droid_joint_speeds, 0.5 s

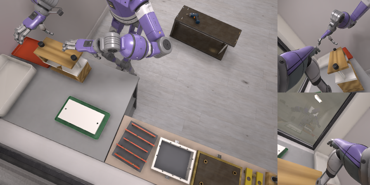R joints 85 39 -61 132 17 -96 69, 522 -90 1071, 43 -1 -91, 90 -1 43, 96, tips 15 -37 106, 21 129 107, 4 131 108, -13 130 104. L joints 44 57 -5 126 94 -63 -21, 434 157 1072, 21 -36 -91, -45 79 -42, 96, tips 15 36 107, 21 -130 107, 4 -130 108, -13 -131 104. Torso joints 450. Base. Camera 633 651 1721, -30 -19 -94, -61 79 3

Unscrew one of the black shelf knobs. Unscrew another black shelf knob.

[0.00, 0.00, 0.00, 0.00, 0.00, 0.00, 0.00, 0.00, 0.000, 0.000, 0.000, 0.000, 0.000, 0.000, 0.000, 0.000, 0.000, 0.000, 0.000, 0.000, 0.00, 0.00, 0.00, 0.00, 0.00, 0.00, 0.00, 0.00, 0.000, 0.000, 0.000, 0.000, 0.000, 0.000, 0.000, 0.000, 0.000, 0.000, 0.000, 0.000, 0.000, 0.010, -0.058, -0.205]
